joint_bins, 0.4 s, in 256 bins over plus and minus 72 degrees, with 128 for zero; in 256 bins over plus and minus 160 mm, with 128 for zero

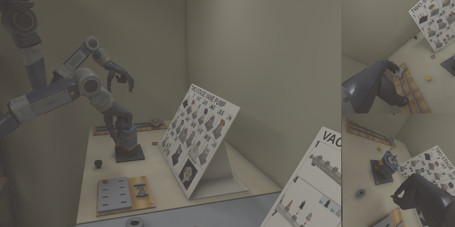R joints -5 -1 -11 110 15 -75 -29, 399 -59 978, 2 -4 -100, 72 69 -1, 0, tips 14 38 124, 17 53 126, 7 45 64, -10 42 58, -22 41 52. L joints 30 14 3 113 19 -95 -25, 433 343 1068, 1 -1 -100, -100 0 -1, 81, tips 15 1 124, 24 -95 125, 6 -95 125, -10 -41 66, -21 -39 60. Torso joints 752. Base. Camera 383 -959 1308, 21 94 -27, 97 -22 -2

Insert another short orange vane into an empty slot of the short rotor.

105 161 114 114 96 104 209 1 128 129 127 128 127 127 128 128 127 127 129 127 128 128 128 128 128 128 128 128 128 128 215 128 128 128 128 128 128 128 128 128 128 128 128 128 128 128 128 128 128 128
